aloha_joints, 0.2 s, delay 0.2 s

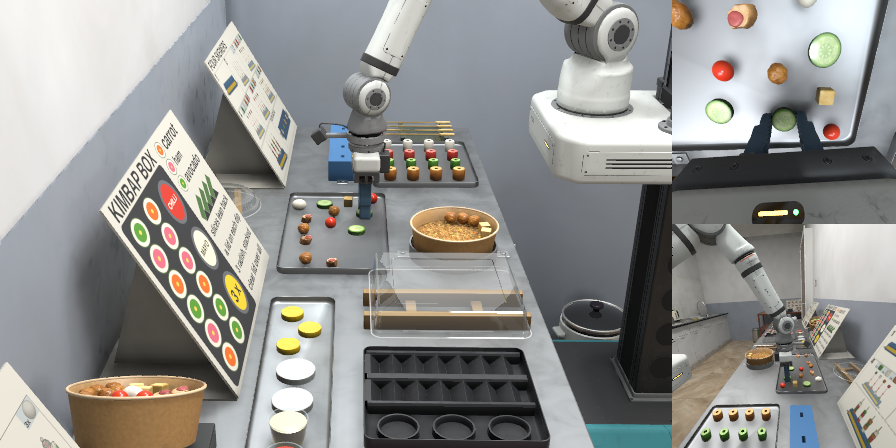R joints -27 48 104 2 27 23, 534 254 18, 1 1 -100, 4 -100 0, 31. Torso joints 539. Base. Camera 558 1808 664, 2 -92 -40, -100 -2 0
[-0.464, 0.831, 1.823, 0.032, 0.470, 0.394, 0.29, 0.539, 0.000, 0.000, 0.000]

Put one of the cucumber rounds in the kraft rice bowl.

[-0.468, 0.782, 1.837, 0.026, 0.505, 0.413, 0.25, 0.539, 0.000, 0.000, 0.000]
